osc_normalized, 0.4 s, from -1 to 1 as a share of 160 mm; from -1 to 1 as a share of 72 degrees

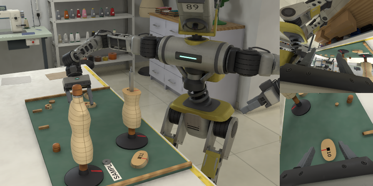R 374 -356 72, 31 53 -79, 86 -51 0, 75. L 200 281 159, 0 -74 -67, 100 0 0, 65. Base. Camera 1236 532 613, -77 -52 -38, -56 83 0

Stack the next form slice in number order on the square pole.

[0.011, 0.004, -0.123, 0.000, 0.000, 0.000, -0.37, 0.000, 0.000, 0.000, 0.000, 0.000, 0.000, -0.18, 0.000, 0.000, 0.000]
